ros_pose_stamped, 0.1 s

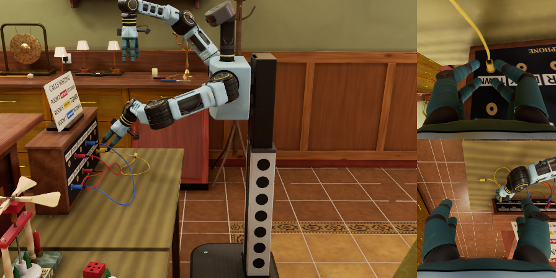R 471 -55 479, 0 0 -100, 0 100 0, 112, tips 19 -66 131, 19 66 131, -19 66 131, -19 -66 131. L 576 50 112, 62 -10 -78, 16 99 0, 22, tips 19 19 130, 19 -19 131, -19 -16 130, -19 15 130. Base. Camera 164 1859 749, -2 -95 -32, -100 2 1
right_pose: {position: {x: 0.4714, y: -0.0551, z: 0.4786}, orientation: {x: 0.000, y: -1.000, z: 0.000, w: 0.000}}
right_gripper: {position: 0.1117}
right_thumb: {thumb_x: 0.0186, thumb_y: -0.0658, thumb_z: 0.1312}
right_index: {index_x: 0.0186, index_y: 0.0657, index_z: 0.1312}
right_middle: {middle_x: -0.0186, middle_y: 0.0657, middle_z: 0.1312}
right_ring: {ring_x: -0.0186, ring_y: -0.0657, ring_z: 0.1312}
left_pose: {position: {x: 0.5756, y: 0.0499, z: 0.1123}, orientation: {x: 0.078, y: 0.939, z: -0.028, w: 0.332}}
left_gripper: {position: 0.0218}
left_thumb: {thumb_x: 0.0191, thumb_y: 0.0192, thumb_z: 0.1304}
left_index: {index_x: 0.0186, index_y: -0.0188, index_z: 0.1306}
left_middle: {middle_x: -0.0186, middle_y: -0.0161, middle_z: 0.1305}
left_ring: {ring_x: -0.0186, ring_y: 0.0152, ring_z: 0.1302}
base: {forward: 0.0000, left: 0.0000, turn_left: 0.000}

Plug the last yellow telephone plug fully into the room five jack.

right_pose: {position: {x: 0.4712, y: -0.0547, z: 0.4785}, orientation: {x: 0.000, y: -1.000, z: 0.001, w: 0.001}}
left_pose: {position: {x: 0.5507, y: 0.0361, z: 0.1232}, orientation: {x: 0.213, y: 0.918, z: -0.076, w: 0.325}}
left_gripper: {position: 0.0226}
left_thumb: {thumb_x: 0.0188, thumb_y: 0.0194, thumb_z: 0.1314}
left_index: {index_x: 0.0186, index_y: -0.0192, index_z: 0.1311}
left_middle: {middle_x: -0.0186, middle_y: -0.0188, middle_z: 0.1312}
left_ring: {ring_x: -0.0186, ring_y: 0.0184, ring_z: 0.1311}
base: {forward: -0.0002, left: 0.0000, turn_left: 0.000}
